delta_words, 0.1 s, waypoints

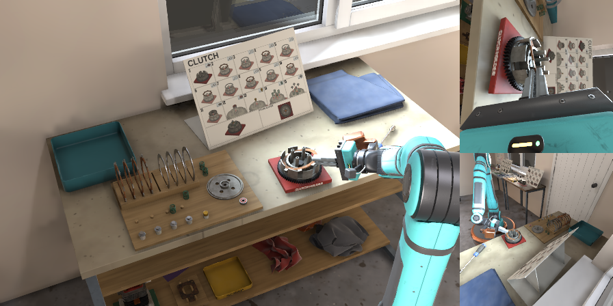R 235 1030 1168, -84 32 43, -28 -95 15, 2. Camera 1103, -2 65 76, 100 2 0

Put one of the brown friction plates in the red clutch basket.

R up 1 tipaway 0 open 10
